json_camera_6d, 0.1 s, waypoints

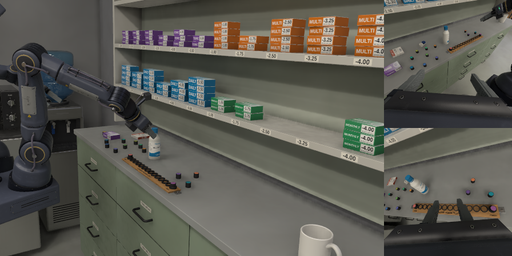R -168 18 1438, 39 53 75, 65 42 -64, 42. L -654 -120 1717, 80 59 6, -12 26 -96, 110. Camera 548, 4 -97 -23
{"right": {"position": [-0.168, 0.018, 1.438], "rotation": [0.655, -0.735, 0.177, 0.646, 0.422, -0.636], "gripper": 0.042}, "left": {"position": [-0.654, -0.120, 1.717], "rotation": [0.585, -0.763, -0.276, -0.118, 0.257, -0.959], "gripper": 0.110}}

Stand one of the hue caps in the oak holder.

{"right": {"position": [-0.122, 0.048, 1.457], "rotation": [0.649, -0.723, 0.237, 0.655, 0.373, -0.657], "gripper": 0.042}, "left": {"position": [-0.655, -0.121, 1.717], "rotation": [0.585, -0.763, -0.277, -0.119, 0.257, -0.959], "gripper": 0.110}}
